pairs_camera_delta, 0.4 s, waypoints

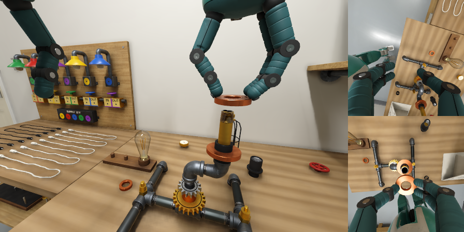R 83 -41 183, 3 96 29, 96 5 -28, 29, tips 0 -22 145, 12 24 146, -12 24 146. L -168 -29 135, 0 96 28, 6 -28 96, 46, tips 0 32 145, 12 -31 146, -12 -31 146. Base. Head -4 16. Camera 312, 0 -96 -28

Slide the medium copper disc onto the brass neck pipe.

R: position x=+9 y=+7 z=+33 rotation rx=-1.1 ry=-0.2 rz=+1.5 grip=-15 thumb thumb_x=+0 thumb_y=+13 thumb_z=-5 index index_x=+0 index_y=-10 index_z=-3 middle middle_x=+0 middle_y=-11 middle_z=-4 | L: grip=+1 thumb thumb_x=+0 thumb_y=+1 thumb_z=+0 index index_x=+0 index_y=+0 index_z=+0 middle middle_x=+0 middle_y=+0 middle_z=+0 | base forward=+0 left=+0 turn_left=+0.0
